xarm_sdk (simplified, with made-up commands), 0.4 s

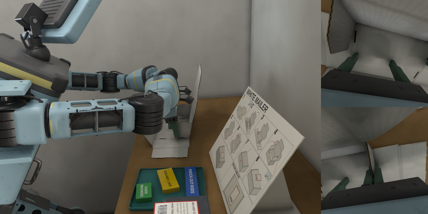R 573 24 26, 15 -6 -99, -34 -94 0, 3. L 600 173 15, 1 0 -100, -37 -93 0, 89. Base. Camera 271 -930 497, 24 91 -33, 96 -28 -9
right.set_servo_cartesian([573.1, 23.8, 25.6, 179.7, -9.3, -20.0])
right.set_gripper_position(25)
left.set_servo_cartesian([599.5, 173.1, 14.8, -180.0, -0.3, -21.8])
left.set_gripper_position(691)
base.move(0.0, 0.0, 0.0)

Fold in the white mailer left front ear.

right.set_servo_cartesian([574.2, 25.9, 14.2, 179.4, -8.1, -19.3])
right.set_gripper_position(32)
left.set_servo_cartesian([602.0, 174.2, -3.1, -179.8, -0.2, -20.0])
left.set_gripper_position(696)
base.move(0.1, 0.1, 0.0)
